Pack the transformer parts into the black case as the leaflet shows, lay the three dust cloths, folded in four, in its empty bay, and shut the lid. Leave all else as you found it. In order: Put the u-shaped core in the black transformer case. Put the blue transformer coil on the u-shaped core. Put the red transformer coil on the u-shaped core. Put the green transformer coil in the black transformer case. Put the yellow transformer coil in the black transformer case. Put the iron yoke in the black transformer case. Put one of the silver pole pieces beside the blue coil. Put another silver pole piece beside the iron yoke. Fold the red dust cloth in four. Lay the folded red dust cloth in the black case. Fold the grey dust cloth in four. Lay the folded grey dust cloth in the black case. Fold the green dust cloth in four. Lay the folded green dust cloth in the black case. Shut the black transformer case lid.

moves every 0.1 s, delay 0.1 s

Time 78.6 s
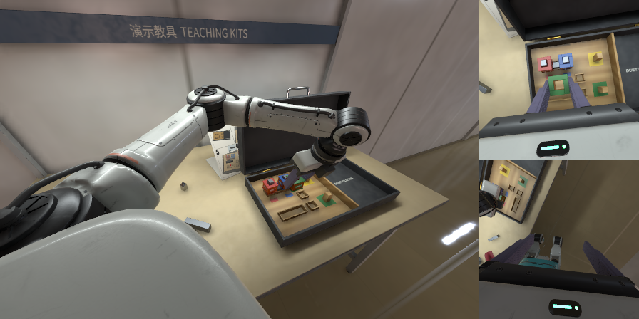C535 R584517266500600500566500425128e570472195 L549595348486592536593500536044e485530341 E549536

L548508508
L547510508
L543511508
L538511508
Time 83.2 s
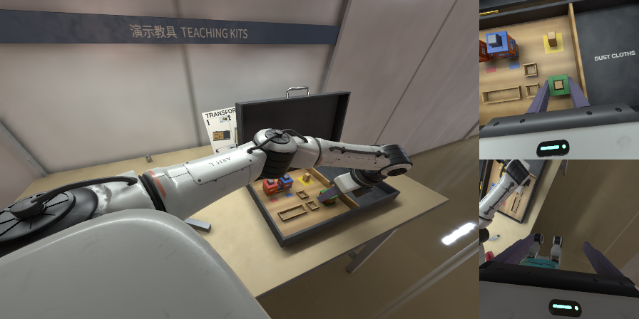C535 R584517266500600500566500425128e570472195 L580617353487592537594499535044e515545319 E549536

hold
L500500500500500500512
hold
hold
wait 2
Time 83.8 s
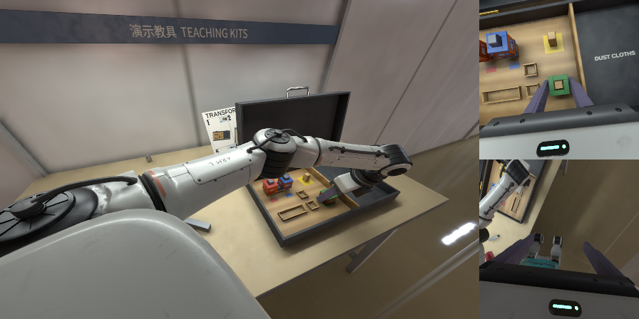C535 R584517266500600500566500425128e570472195 L580617353487592537594499535056e515545319 E549536

hold
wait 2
L500491499
L500479497
L495468496499501500500
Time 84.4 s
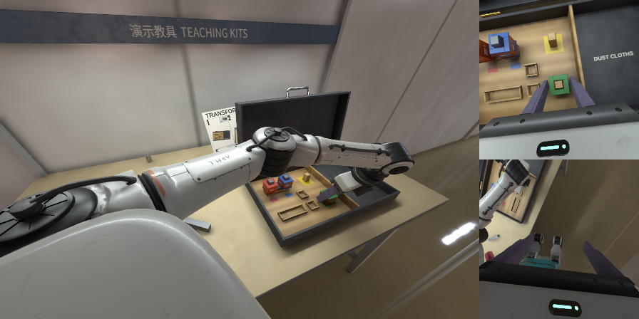C535 R584517266500600500566500425128e570472195 L580613352487592537594499535056e515542320 E549536

L488464495
L474471496498502500500
L461482495497503500500e458485535
L454490496497503500500e452489534
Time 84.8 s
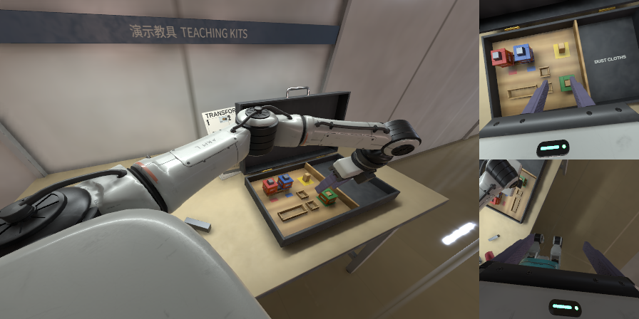C535 R584517266500600500566500425128e570472195 L570601350489593535595499531056e502535332 E549535

L452493496497503500500e452493529
L452495496498504500500
L452496498498506501500
L452497499497507501500
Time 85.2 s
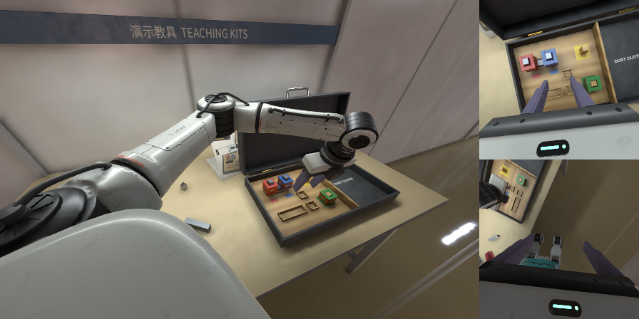C535 R584517266500600500566500425128e570472195 L549598348493594533597499524056e481533343 E549536

L453497500497507501500
L453498502497507501500
L452498503497507501500
L452498504498507501500e447499501
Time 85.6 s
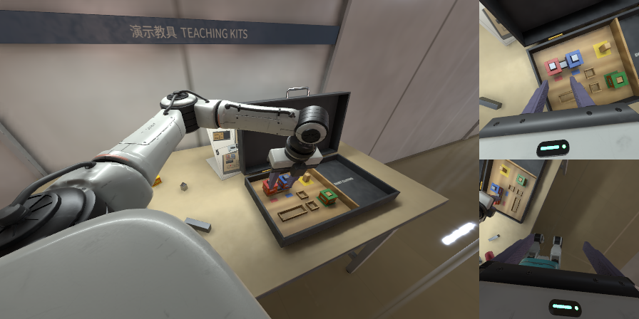C535 R584517266500600500566500425128e570472195 L528597349496595530599500513056e457534347 E549536

L453498504498507501500
L453499504498507501500
L453499505498507501500
L453499506498507501500
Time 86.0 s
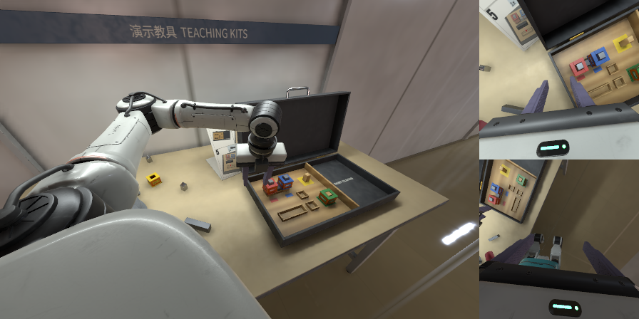C535 R584517266500600500566500425128e570472195 L507596351500596528600500502056e433535344 E549536

L453499506497507500500
L453500506497507500500
L453500507498507501500
L454500508499509501500
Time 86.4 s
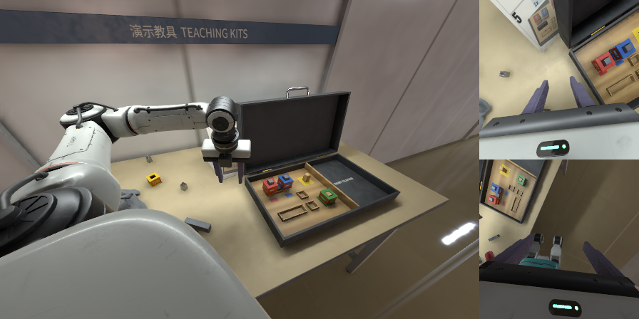C535 R584517266500600500566500425128e570472195 L486595354503597525600499491056e409539332 E549536

L454501508500510501500
L453502509500510501500e463513460
L454501510500510501500
L455502510500510500500
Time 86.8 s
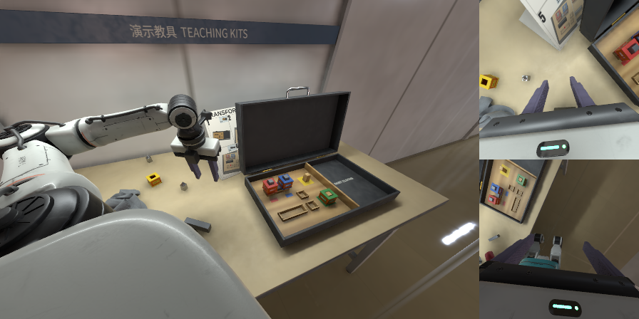C535 R584517266500600500566500425128e570472195 L466596358507597524597499475056e392544314 E549536

L454503511500510501500
L454503511500511501500e482509464
L455504512500511501500e486510468
L455504513501510501500e489507471
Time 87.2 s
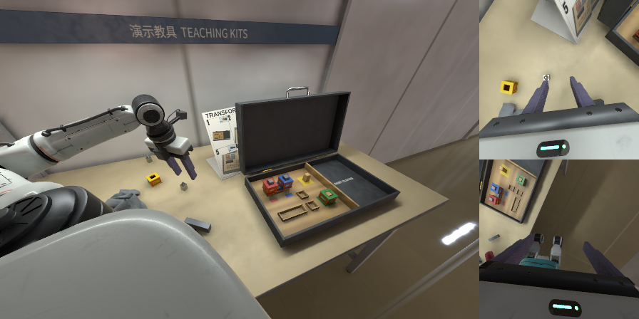C535 R584517266500600500566500425128e570472195 L445597362511597522592499460056e384548298 E549536

L455504513501510501500e492505476
L455505514500511501500e495504483
L455507514500511501500e497503488
L456509515500510500500e498502492
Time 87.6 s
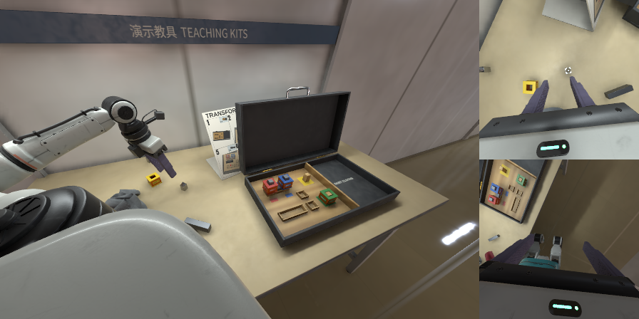C535 R584517266500600500566500425128e570472195 L425600368514597520584499445056e381550290 E549536

L458511515500509500500e499502496
L462514514501508501500e500501499
L468516513501506501500e501502502
L476514511501504501500
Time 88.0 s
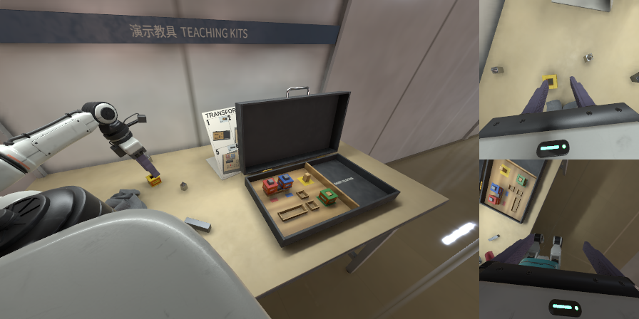C535 R584517266500600500566500425128e570472195 L408606375517597519577499436056e381551289 E549536

L483511509501503501500
L491506505500502501500
hold
hold
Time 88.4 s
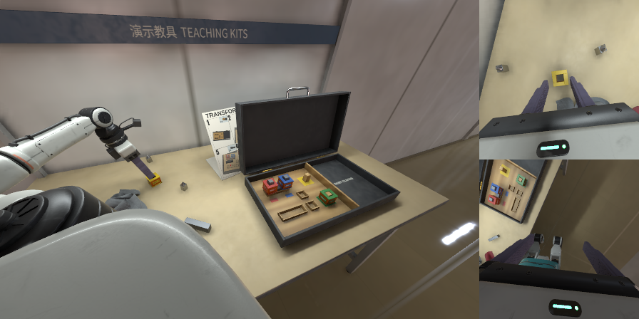C535 R584517266500600500566500425128e570472195 L403609377517597518574499433056e382551291 E549536

hold
L500508502
L501517504501501501500
L503520505
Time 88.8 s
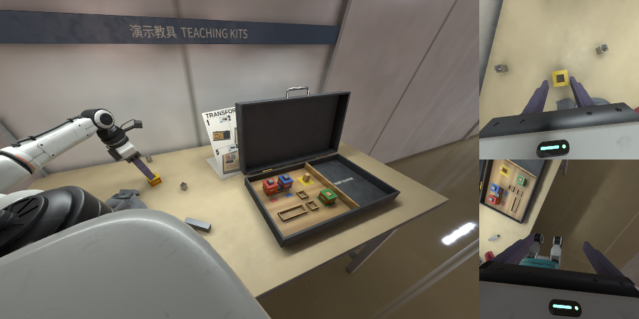C535 R584517266500600500566500425128e570472195 L404612378516597519574500433056e382551291 E549536

L503520504
L503520504
L503518503
L502510502
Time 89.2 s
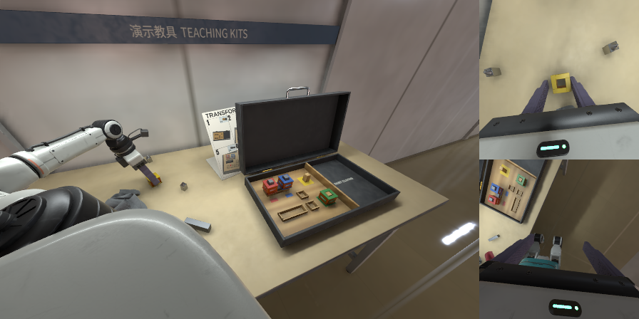C535 R584517266500600500566500425128e570472195 L405621379516597519574501433056e382552293 E549536

L501503501
hold
hold
L500500500500500500494
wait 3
